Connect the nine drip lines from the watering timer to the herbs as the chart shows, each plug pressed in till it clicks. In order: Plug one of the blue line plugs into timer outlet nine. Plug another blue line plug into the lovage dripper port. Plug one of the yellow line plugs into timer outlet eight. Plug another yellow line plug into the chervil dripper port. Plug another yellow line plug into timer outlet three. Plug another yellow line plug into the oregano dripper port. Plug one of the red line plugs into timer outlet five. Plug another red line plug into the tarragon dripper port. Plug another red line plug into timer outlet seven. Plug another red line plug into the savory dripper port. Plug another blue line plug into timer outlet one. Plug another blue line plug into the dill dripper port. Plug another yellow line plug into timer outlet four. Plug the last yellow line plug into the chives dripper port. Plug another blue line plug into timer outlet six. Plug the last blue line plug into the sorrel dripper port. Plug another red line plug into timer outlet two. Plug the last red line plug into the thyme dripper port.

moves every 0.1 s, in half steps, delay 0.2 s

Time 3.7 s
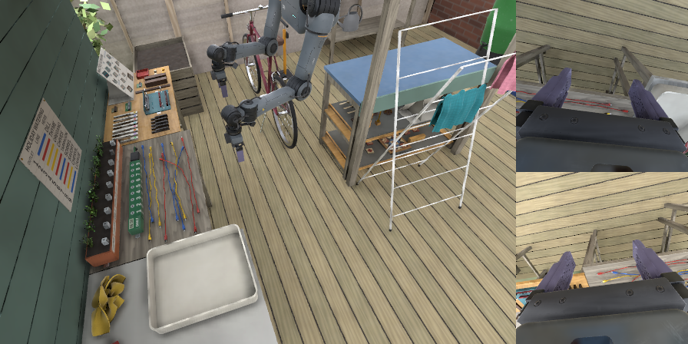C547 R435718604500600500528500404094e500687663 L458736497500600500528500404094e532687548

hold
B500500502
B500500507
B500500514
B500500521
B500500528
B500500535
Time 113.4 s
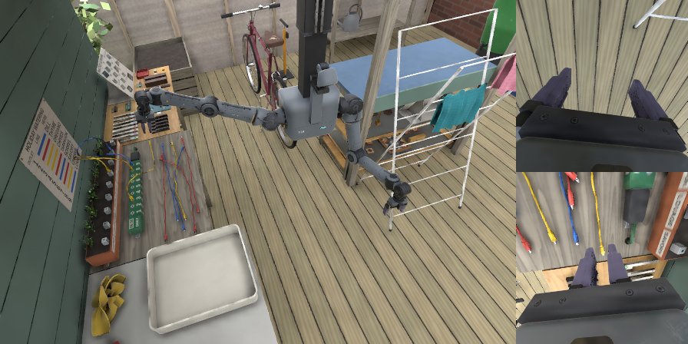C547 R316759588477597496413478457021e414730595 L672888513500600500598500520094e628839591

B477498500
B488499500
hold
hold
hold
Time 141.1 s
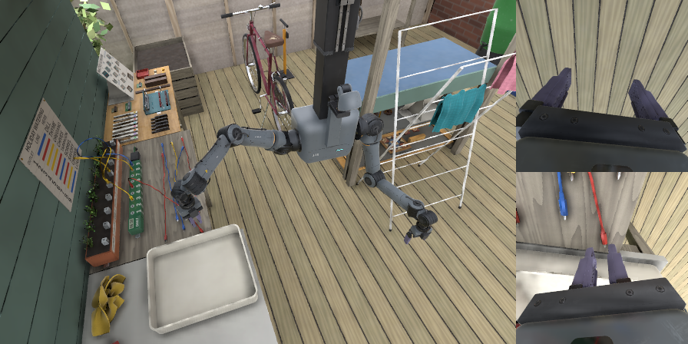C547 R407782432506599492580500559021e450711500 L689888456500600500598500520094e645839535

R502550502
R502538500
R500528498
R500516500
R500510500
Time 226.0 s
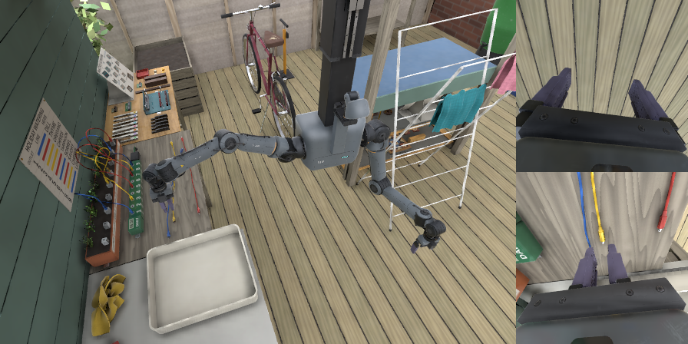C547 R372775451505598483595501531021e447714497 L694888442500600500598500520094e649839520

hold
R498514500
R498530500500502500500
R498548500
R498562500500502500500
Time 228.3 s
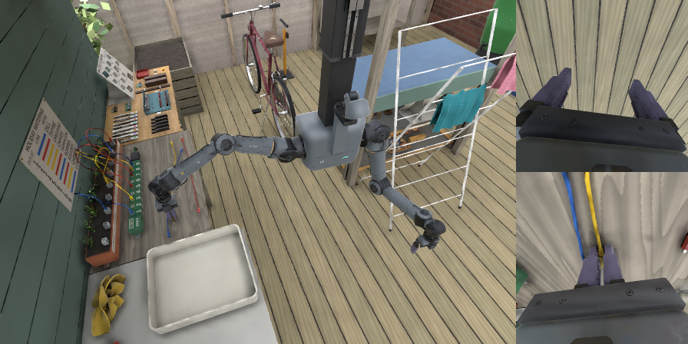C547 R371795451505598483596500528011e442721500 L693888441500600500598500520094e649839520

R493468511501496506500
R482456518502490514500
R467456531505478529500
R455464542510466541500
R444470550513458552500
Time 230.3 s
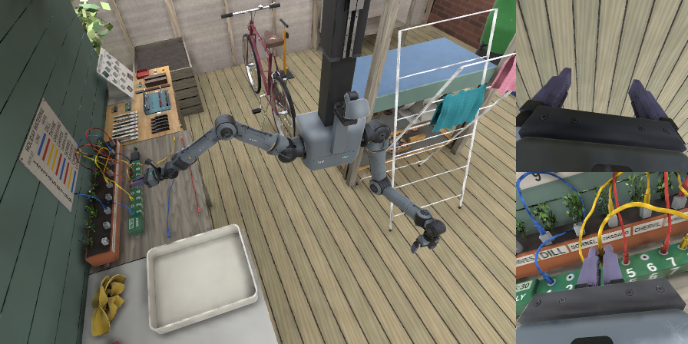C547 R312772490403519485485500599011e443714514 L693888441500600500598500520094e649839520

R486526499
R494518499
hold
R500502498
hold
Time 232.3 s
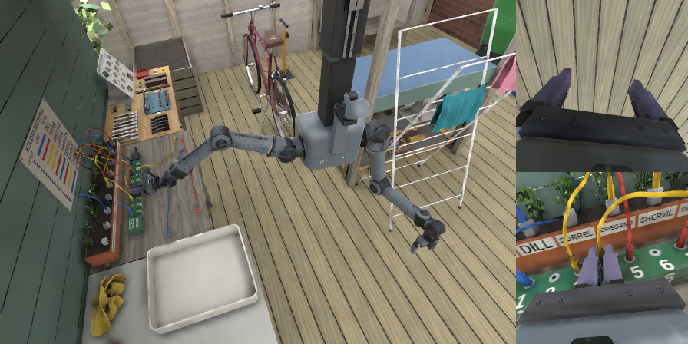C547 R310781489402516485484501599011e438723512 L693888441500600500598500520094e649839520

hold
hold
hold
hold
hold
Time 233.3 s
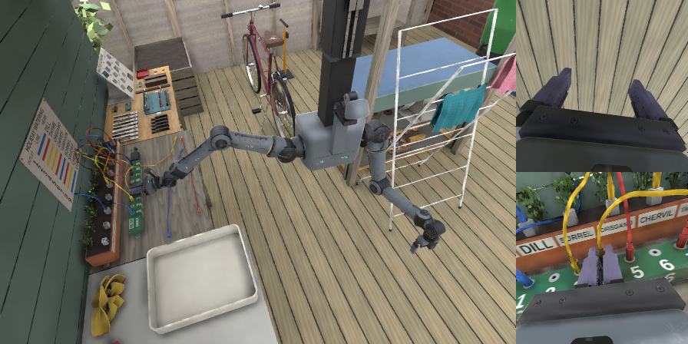C547 R310781489402516485484501599011e438723512 L693888441500600500598500520094e649839520

R500504502500502500500
hold
hold
R500496500
R508494501
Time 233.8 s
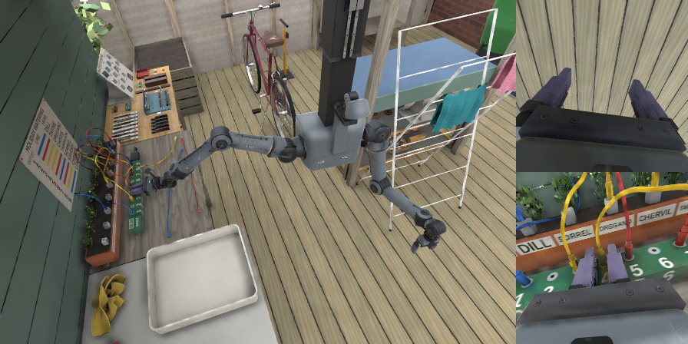C547 R310782489402515485485501599021e438724512 L694888442500600500598500520094e649839520

R522490502
R540472506
R551448507e540432506
R551420507502498498500e552420505
R547402509504496496500
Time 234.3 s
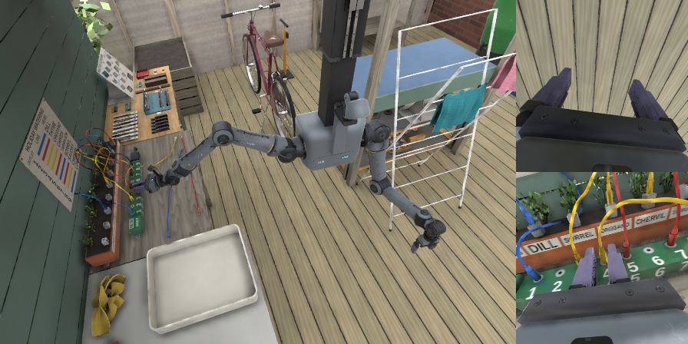C547 R320773491402516485485500599021e444713514 L694888442500600500598500520094e649839520

R539408514515490494500
R534432522528482487500
R535460530544472481500
R536486538557464476500
R538502542563460473500e520486482
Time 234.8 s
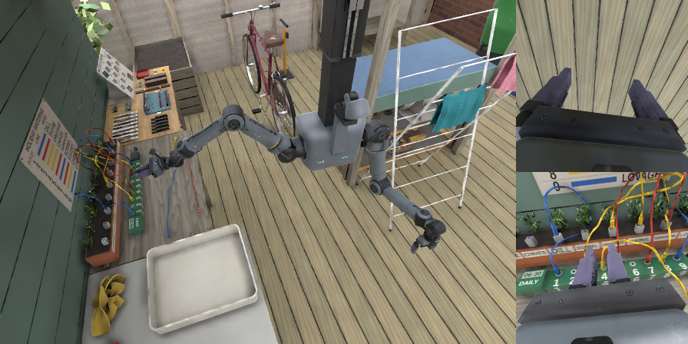C547 R330755496408532475467477592021e459695514 L694888441500600500598500520094e649839520

R539504546565458471500e507498469
R541506549566456469500e499506474
R543506551564458469500
R546510557560458464500
R552512564555460456500
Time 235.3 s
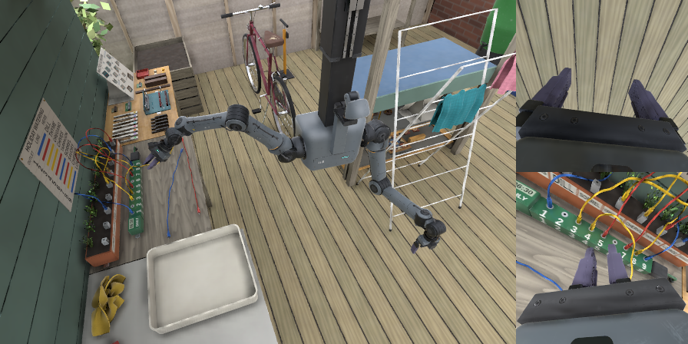C547 R342756510434571476428448546021e461694509 L694888441500600500598500520094e649839520

R559516573550462447500
R564518577546464443500
R564518577542468442500
R557514570538474446500
R543510553527480459500
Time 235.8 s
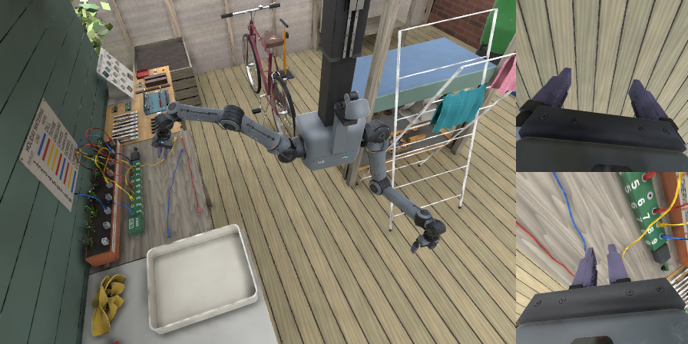C547 R358759530482598500402482498021e453701520 L693888442500600500598500520094e649839520

R527506533517488474500
R512504515509494487500
R504502502
hold
hold
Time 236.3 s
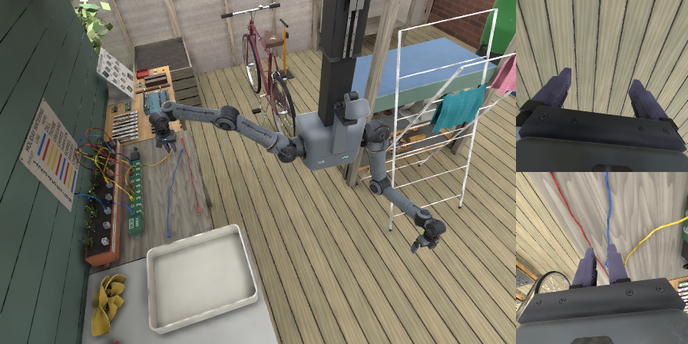C547 R364760536499599510401500489021e448706527 L694888441500600500598500520094e649839520

B499500500
B493499500
B483498500
B470497500
B458496500
B449496500
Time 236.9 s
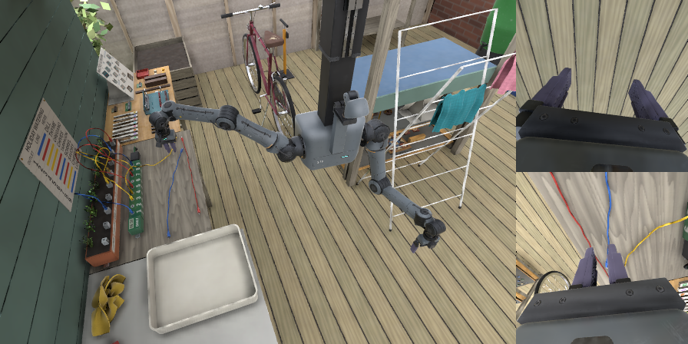C547 R362761542499600510401500489021e446706533 L692887446500600500598500520094e647839527

B443495500
B439495500
B438495500
B440495500
B443495500
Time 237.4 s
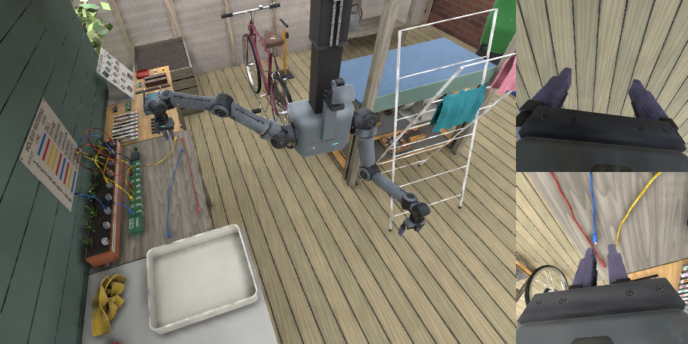C547 R353761574499599510401500489021e437706564 L683888479500600500598500520094e638839557

B449495500
B458496500
B469497500
B480498500
hold
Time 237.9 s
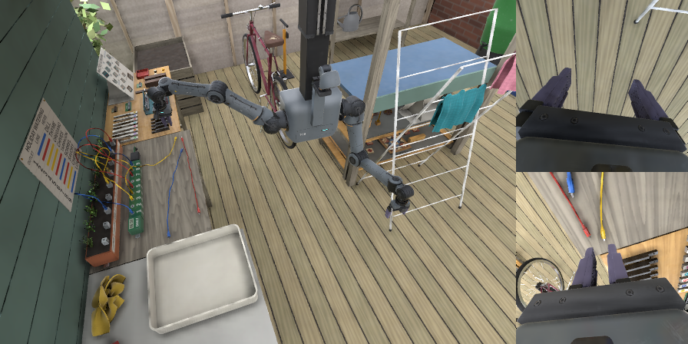C547 R345760598498599510401500489021e430706589 L675888504500600500598500520094e631839582

hold
hold
hold
hold
hold
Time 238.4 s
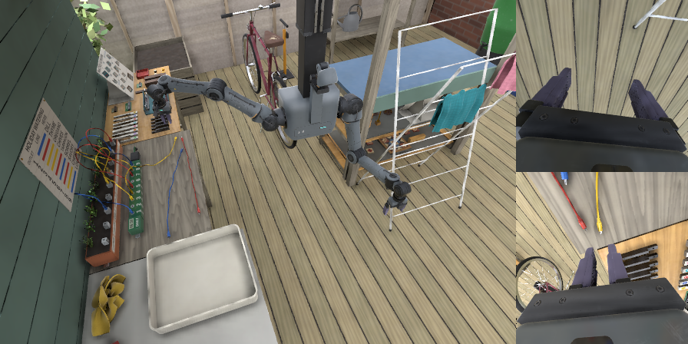C547 R345761600499600510401500489021e429706591 L675887505500600500598500520094e630839584

hold
hold
hold
hold
R500514502
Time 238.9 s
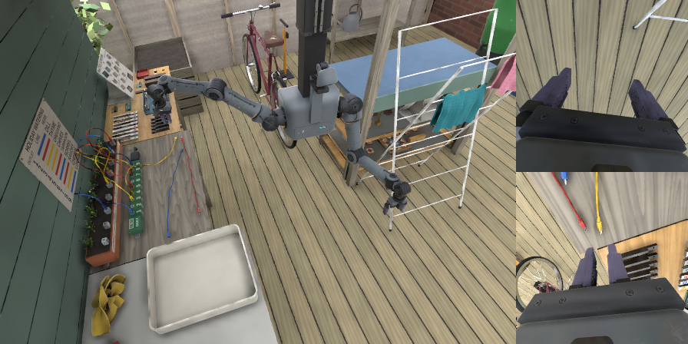C547 R345761600499599510401500489021e429706591 L675888505500600500598500520094e630839584

R500530500
R502550498
R504562498
R502554500
R502536500
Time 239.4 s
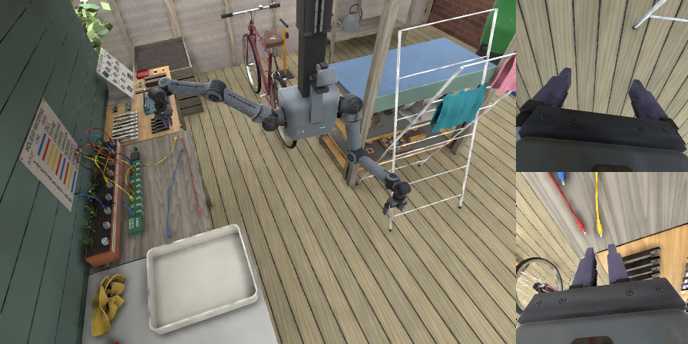C547 R345771600499599510401500489021e428708586 L675888506500600500598500520094e630839584

R500518500
hold
hold
hold
hold
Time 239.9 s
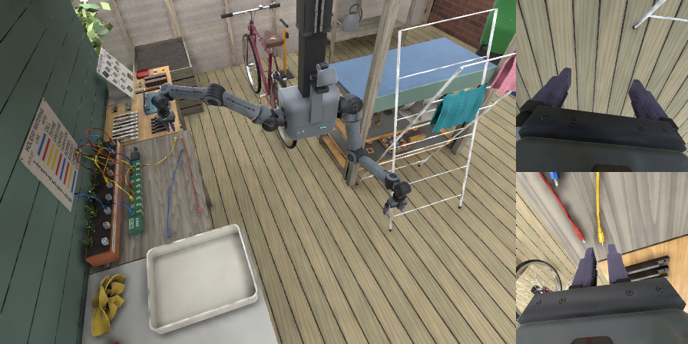C547 R345776600499599510401500489021e427709583 L675888506500600500598500520094e630839584

R500512498500502500500
R500528496
R500548496500504500500
R503560494500506500500
R503560494500506500500
R500550498500504500500
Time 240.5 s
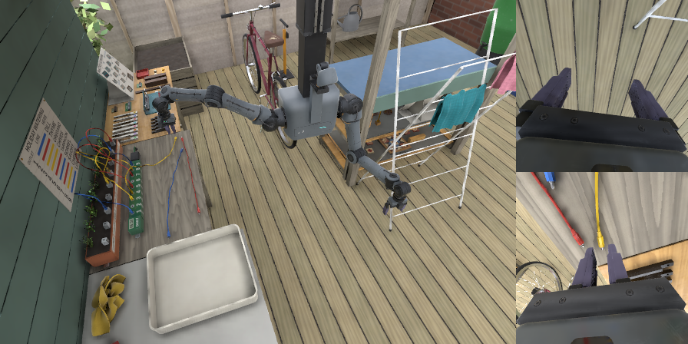C547 R345785599499599510400500492021e425712579 L675888506500600500598500520094e630839584

R500538500500502500500
R500526502
R500518502
R500510500
R500508500500500500478
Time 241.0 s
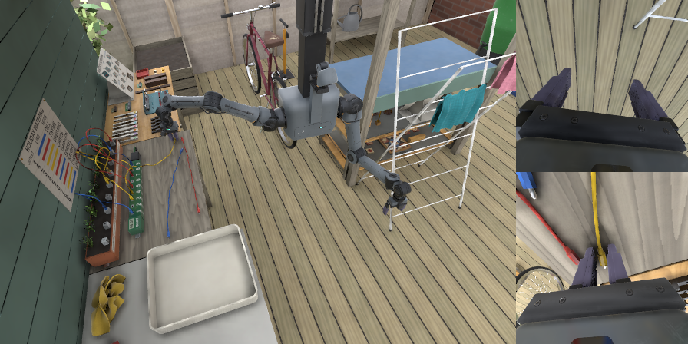C547 R345795599499599510400500494021e423716575 L675888506500600500598500520094e630839584

hold
hold
hold
hold
hold
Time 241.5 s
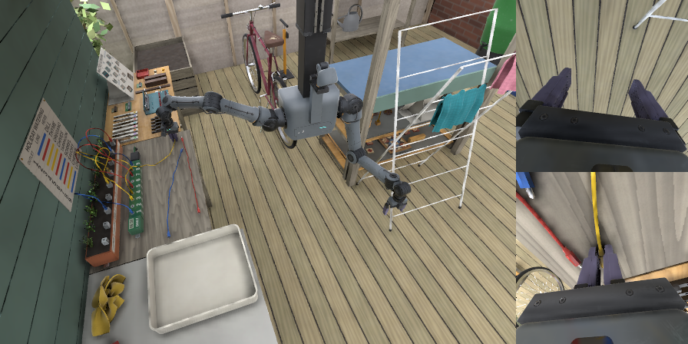C547 R345795599499600510400500494011e423716576 L674888506500600500598500520094e630839584

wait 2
R500498500
R498486498500502502500
R493464491497506506500
R482446484491510511500
R461436472484522520500
R440432461477534532500
R422430456469542543500
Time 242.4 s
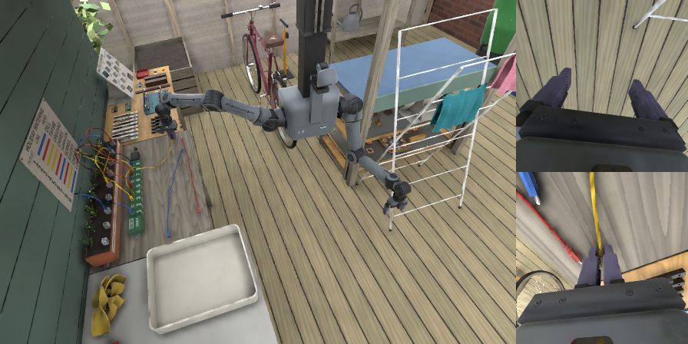C547 R342786596493600505400493501011e426710579 L675888506500600500598500520094e630839584

R415430451465548549500
R411428448461548548500
R411426448459548548500
R411424448453544545500
R413424449447538543500
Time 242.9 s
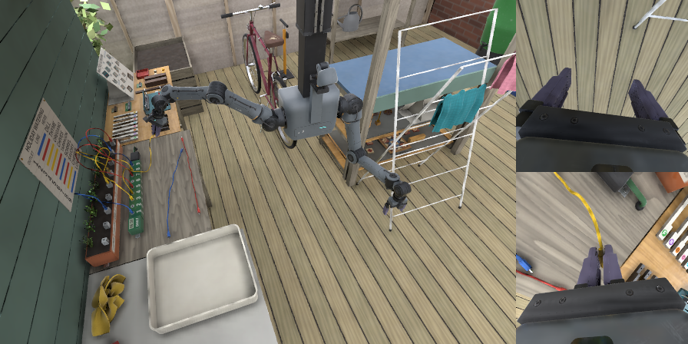C547 R320767583453587486420465548011e432703581 L675888506500600500598500520094e630839584

R413422449441534542500e492508517
R415422449437530540500e486516517
R419426445438526538500
R428432440444524534500
R446452424457518528500
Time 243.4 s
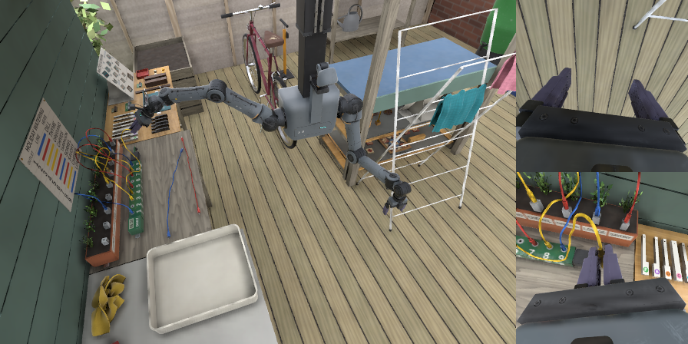C547 R297745569419550470455479587011e429706585 L675888506500600500598500520094e630839584

R464468406472512519500
R481488395485508510500
R495500397
R500504422
R499504452
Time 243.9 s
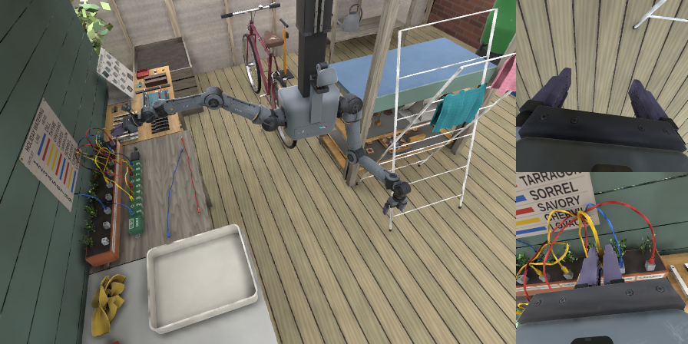C547 R286736545408526470469500595011e425713575 L675888506500600500598500520094e630839584

R498504478
hold
hold
hold
hold
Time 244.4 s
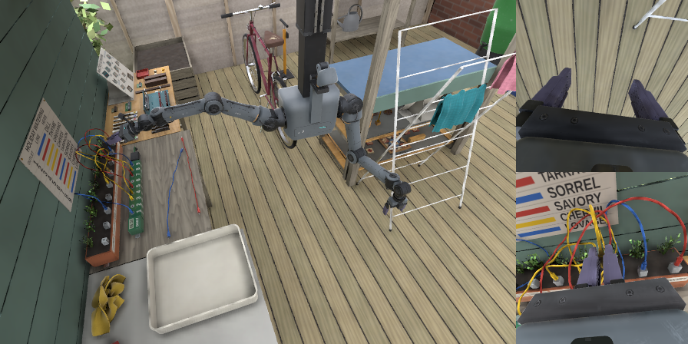C547 R286736536408526470469500595011e425715572 L675888506500600500598500520094e630839584

B504501500
B512501500
R502500496 B522502500
B533503500
B543504500
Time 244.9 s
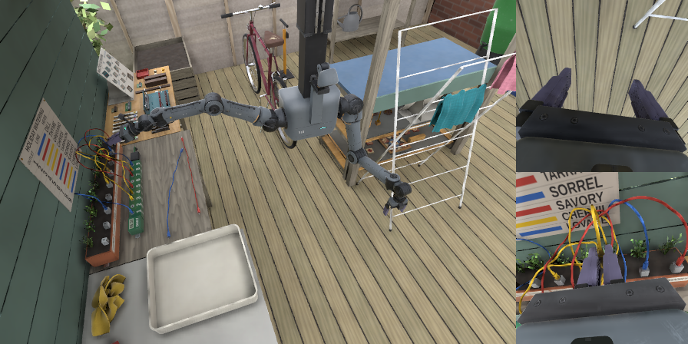C547 R288736530408526470469500595011e426715567 L676888501500600500598500520094e632839580

B550504500
B556505500
B561505500
B564506500
B565506500
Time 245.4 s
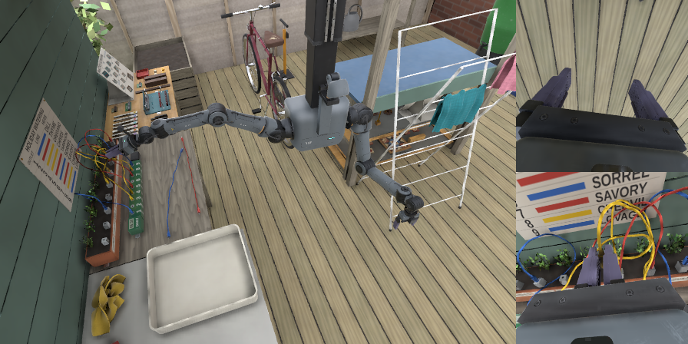C547 R295736504408526470469500595011e434715539 L684888474500600500598500520094e640839552

B564506500
B562505500
B558505500
B552504500
B544504499
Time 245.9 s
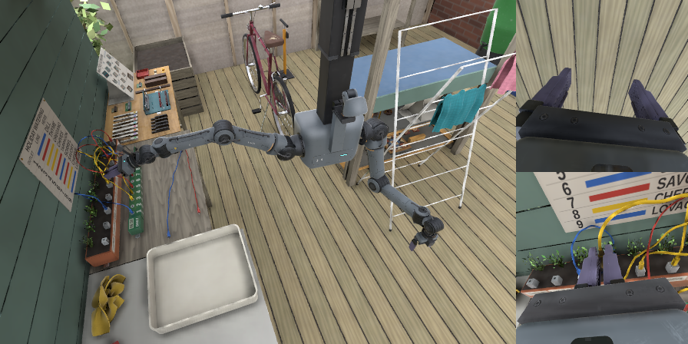C547 R306736466408526470469500595011e444715506 L695888436500600500598500520094e650839518

B535503499
B526502500
B516502501
hold
hold
